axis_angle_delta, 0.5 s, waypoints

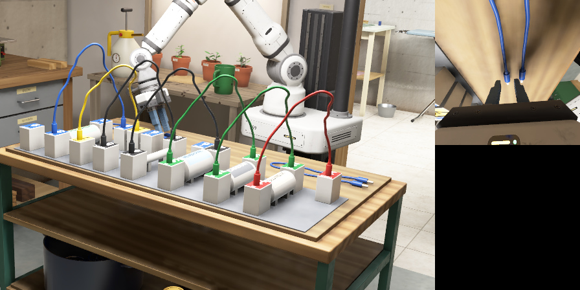R 528 -127 910, -7 41 -91, -99 -15 0, 28. Base. Camera 1876 1263 1424, -73 -63 -28, -66 75 6

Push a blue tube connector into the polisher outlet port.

position: -0.1 0.1 -2.7; rotation: 0.47 -0.88 -0.04 0.5
base: 0.0 0.0 0.0
